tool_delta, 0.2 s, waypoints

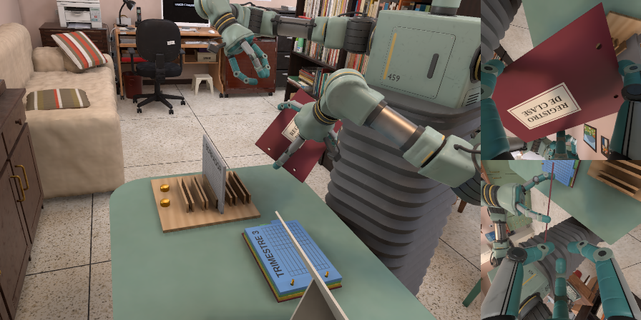R 68 228 954, 60 71 -38, -4 50 87, 25, tips 0 -20 146, 18 10 147, -18 10 147. L 164 351 816, -22 72 66, -54 47 -70, 142, tips 0 93 139, 82 -47 138, -80 -46 139. Base. Camera 567, 3 46 89, 100 -7 0

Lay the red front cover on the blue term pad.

R500500500500501501501t500501500i500500500m500500500 L525528494483508481500t500494503i485506507m511505505 B500500500
